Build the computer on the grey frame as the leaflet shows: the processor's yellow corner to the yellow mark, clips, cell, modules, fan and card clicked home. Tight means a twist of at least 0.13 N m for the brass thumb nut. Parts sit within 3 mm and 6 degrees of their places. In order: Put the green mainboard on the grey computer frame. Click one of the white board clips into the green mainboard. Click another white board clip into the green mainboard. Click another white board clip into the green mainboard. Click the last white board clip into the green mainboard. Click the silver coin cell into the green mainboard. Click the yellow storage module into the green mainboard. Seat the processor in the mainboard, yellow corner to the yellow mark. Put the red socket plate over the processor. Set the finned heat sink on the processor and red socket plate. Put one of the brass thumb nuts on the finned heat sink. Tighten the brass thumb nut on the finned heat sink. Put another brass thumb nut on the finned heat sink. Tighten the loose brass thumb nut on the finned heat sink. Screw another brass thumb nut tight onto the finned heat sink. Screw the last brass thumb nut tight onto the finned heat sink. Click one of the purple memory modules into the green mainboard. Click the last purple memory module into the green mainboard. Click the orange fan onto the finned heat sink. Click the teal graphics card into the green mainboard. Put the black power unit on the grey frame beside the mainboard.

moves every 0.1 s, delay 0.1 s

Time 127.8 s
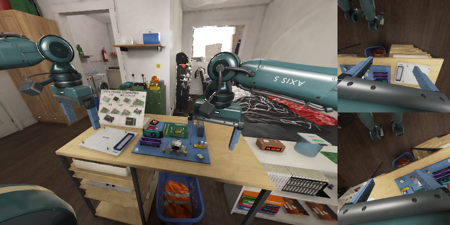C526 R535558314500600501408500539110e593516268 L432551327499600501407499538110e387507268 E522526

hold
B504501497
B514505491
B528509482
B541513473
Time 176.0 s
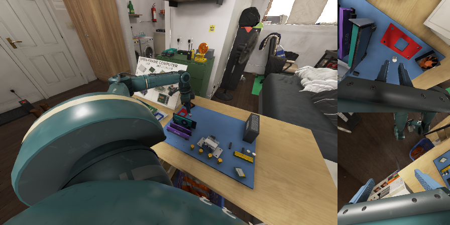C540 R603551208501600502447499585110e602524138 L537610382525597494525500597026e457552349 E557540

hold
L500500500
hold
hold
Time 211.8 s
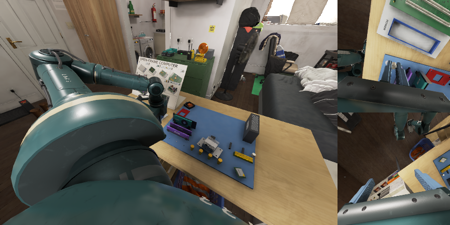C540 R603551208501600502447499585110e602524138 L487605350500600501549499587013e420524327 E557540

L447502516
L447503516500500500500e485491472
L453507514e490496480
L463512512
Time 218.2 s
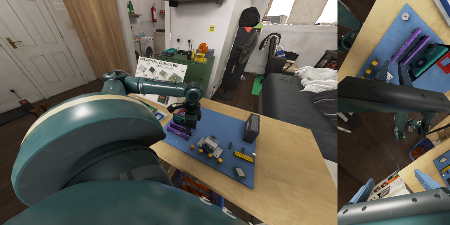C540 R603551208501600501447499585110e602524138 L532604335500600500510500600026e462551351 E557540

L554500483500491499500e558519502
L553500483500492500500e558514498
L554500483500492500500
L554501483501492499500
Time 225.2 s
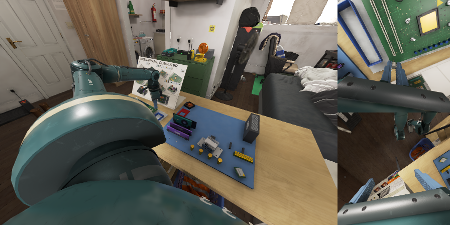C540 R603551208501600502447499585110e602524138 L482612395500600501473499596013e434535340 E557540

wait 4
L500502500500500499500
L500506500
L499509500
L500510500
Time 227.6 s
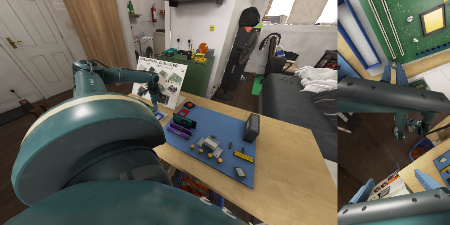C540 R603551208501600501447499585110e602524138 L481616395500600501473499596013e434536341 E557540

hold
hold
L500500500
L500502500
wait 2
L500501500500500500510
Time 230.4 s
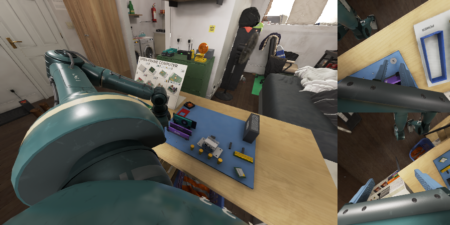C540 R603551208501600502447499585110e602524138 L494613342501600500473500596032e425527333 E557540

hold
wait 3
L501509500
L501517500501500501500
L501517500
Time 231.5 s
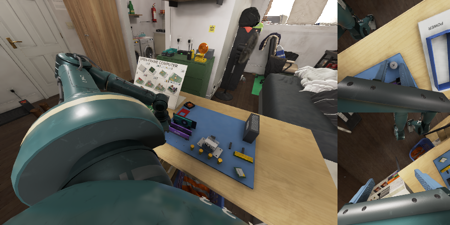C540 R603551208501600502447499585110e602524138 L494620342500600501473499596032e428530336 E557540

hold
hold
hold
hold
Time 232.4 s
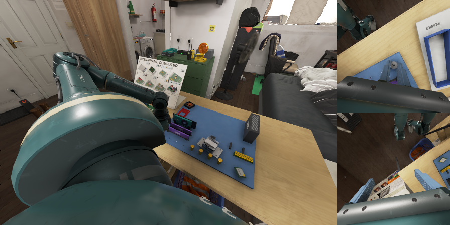C540 R603551208501600501447499585110e602524138 L494616342500600501474499597018e427528334 E557540

L476479519e481484479
L463487529e479481475
L457493534
L455495535500499500500
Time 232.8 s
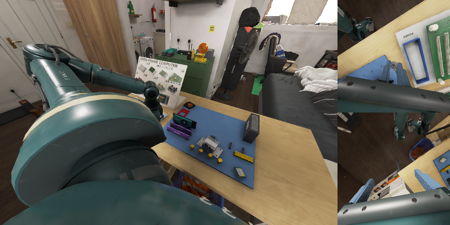C540 R603551208501600502447499585110e602524138 L482610351500600501474499597018e420523327 E557540

L455497535
L456498535
L456498535
L457500534
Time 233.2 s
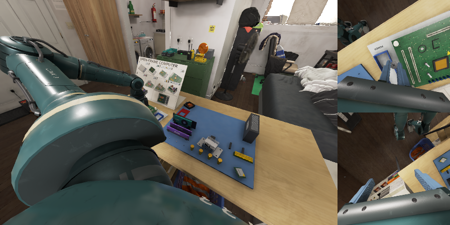C540 R603551208501600502447499585110e602524138 L460609369499600501473499596018e416518320 E557540

L462505530
L469510524
L483513514
L495513505e501507504
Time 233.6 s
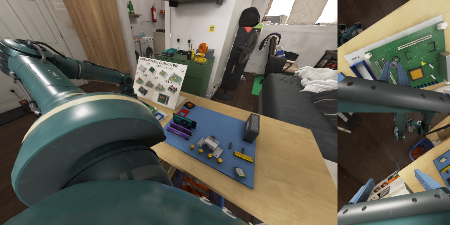C540 R603551208501600502447499585110e602524138 L448611379499600501473499596018e416519320 E557540

L499508501
hold
hold
hold
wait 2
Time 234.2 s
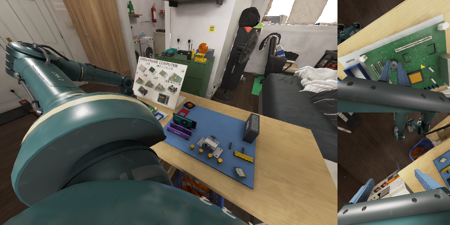C540 R603551208501600502447499585110e602524138 L447614379499600501474499596018e416521322 E557540

hold
L500501499
L500503499
L499506499
L499507500
L499505500
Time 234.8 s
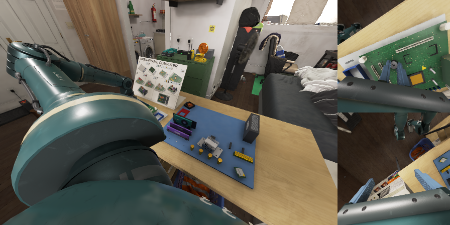C540 R603551208501600502447499585110e602524138 L447616379499600501474499596018e416521322 E557540

hold
hold
L500501500500500501510
L500500500500500501507
hold
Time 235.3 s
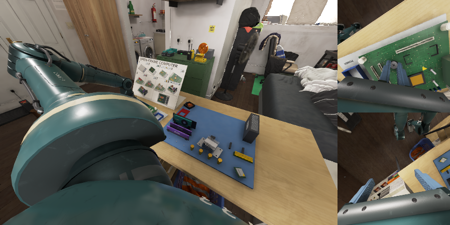C540 R603551208501600502447499585110e602524138 L447616379498600501473499596018e417521322 E557540

L500499500
L501497500
L501494500
hold
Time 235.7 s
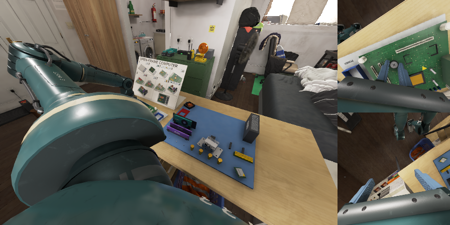C540 R603551208501600502447499585110e602524138 L447615379498600501474499596025e417521322 E557540

hold
L501500500
L501500500499500500476
hold
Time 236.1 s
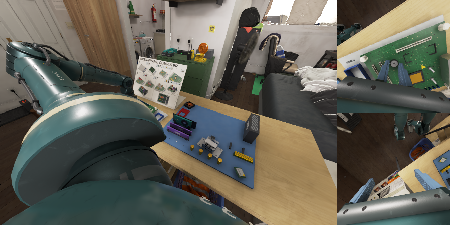C540 R603551208501600502447499585110e602524138 L447614379498600501474499596024e417521322 E557540

hold
hold
hold
hold
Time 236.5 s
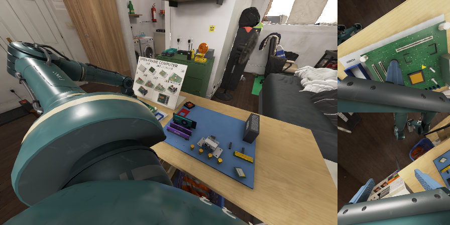C540 R603551208501600502447499585110e602524138 L447614379498600500473499596000e417521322 E557540

L500502500
L500505500
L500505500
L499503500
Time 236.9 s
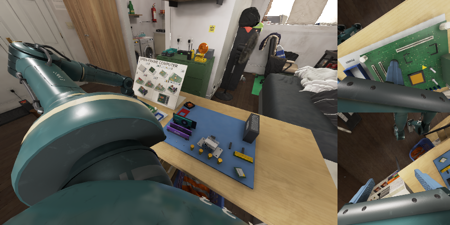C540 R603551208501600502447499585110e602524138 L447616379498600500473499596000e417521323 E557540

hold
L499502500500500500500
hold
L500503500
L500504500
L499507500
L499511500
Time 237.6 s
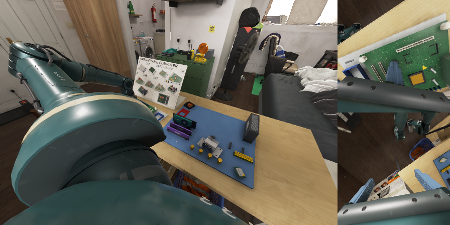C540 R603551208501600502447499585110e602524138 L447616379498600501473499596000e417521323 E557540

L499513500
hold
hold
hold
L499509500
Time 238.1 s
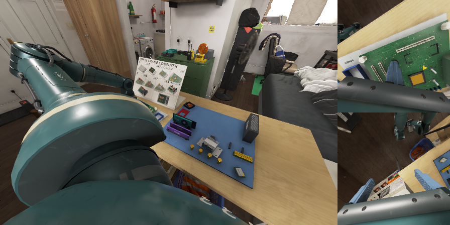C540 R603551208501600502447499585110e602524139 L447616380498600501473499596000e417522324 E557540

L500496500
L503481498500500500540
L518470491500497500540
L535471482500494500540
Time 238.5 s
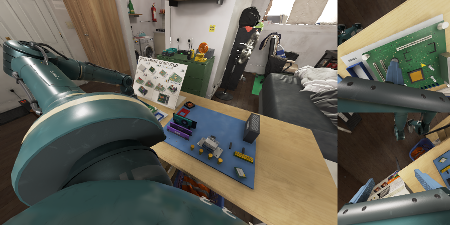C540 R603551208501600501447499585110e602524138 L451609377498600501472499596008e416519320 E557540

L545485478500493500540
L550495477500492500540e505505509
L551499476499492500540
L552499475499492500540
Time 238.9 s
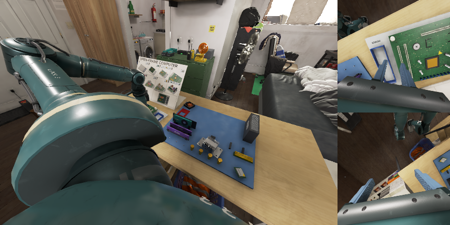C540 R603551208501600501447499585110e602524138 L469605369498600501462499593039e417519322 E557540

L551500475500492500540
L550500476500492499500
L551500476500492499500
L551500475500492500500
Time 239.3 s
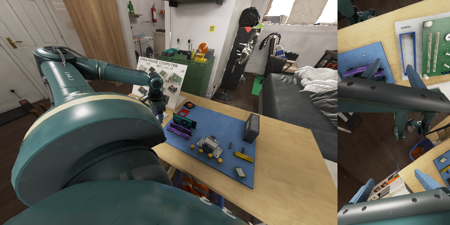C540 R603551208501600501447499585110e602524138 L491604358499600501452499588075e423524331 E557540

L551500475500492500500
L551500476500492500500
L551500476500492500500
L551500476500491499500
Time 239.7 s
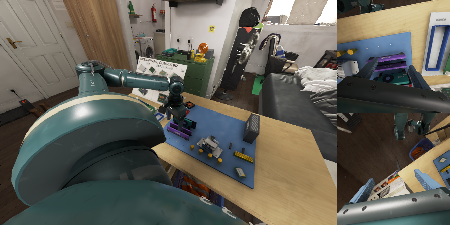C540 R603551208501600501447499585110e602524138 L513604347499600501441499581084e437538342 E557540

L550499476500492499500e549529517
L550499476500492500500
L551500477500492500500
L551501475500492499500
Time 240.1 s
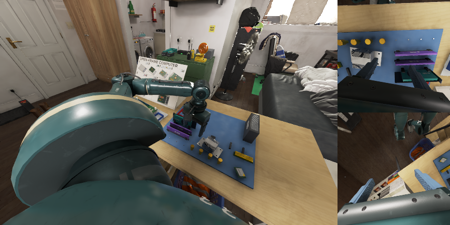C540 R603551208501600501447499585110e602524138 L538604335499600500430499572084e465554351 E557540

L551500475500492499500
L551500476500492500500
L551501475500492500500
L551501476500492499500
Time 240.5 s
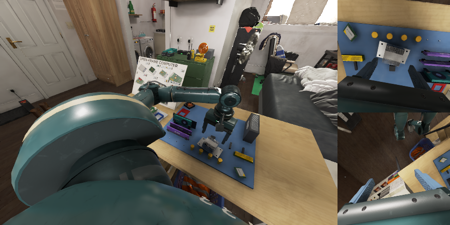C540 R603551208501600501447499585110e602524138 L560604324500600500422499563084e490561348 E557540

L551503476500492499500
L549506477501493499500
L543512479501494499500
L535516484500495499500
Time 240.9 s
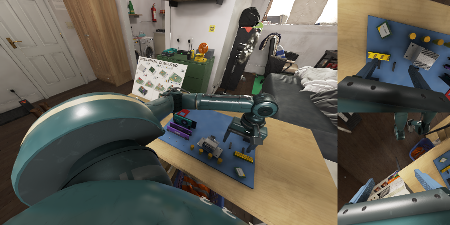C540 R603551208501600501447499585110e602524138 L581607314500600501416500554084e511564340 E557540

L524514489500496499500
L515509493
L506505497500499499500
hold
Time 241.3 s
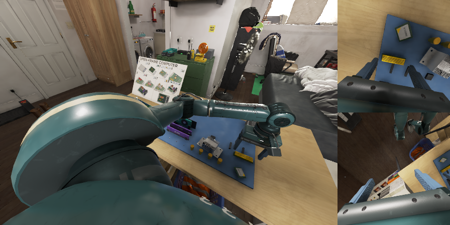C540 R603551208501600501447499585110e602524138 L588611310500600501414500550084e517565335 E557540

hold
L500500501
hold
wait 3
L500501500
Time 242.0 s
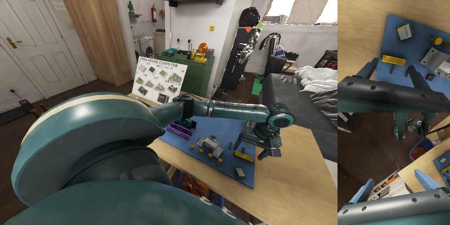C540 R603551208501600502447499585110e602524138 L588611310501600501413500550084e517566335 E557540

L500510500e499500500
L500519500
L499520501
L500515500
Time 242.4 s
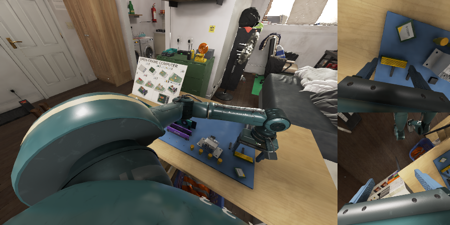C540 R603551208501600502447499585110e602524138 L588618310501600501413500550084e517568335 E557540

L500508500
hold
hold
L500500500499500500460
L500500500499500500460
